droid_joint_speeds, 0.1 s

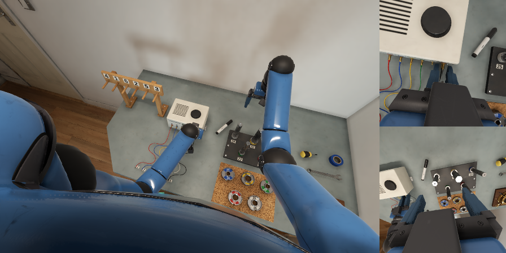R joints -9 37 77 0 -114 9, 626 -125 1102, 0 0 -100, 0 -100 0, 94. L joints -14 0 87 -8 -59 16, 530 129 884, 48 0 -88, 0 -100 0, 20. Torso joints 832. Camera 93 20 1740, 47 15 -87, 31 -95 0

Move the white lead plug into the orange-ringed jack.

[0.00, 0.00, 0.01, 0.00, 0.00, 0.00, 0.00, 0.00, 0.00, 0.03, 0.00, -0.03, 0.00, 0.79, 0.000]
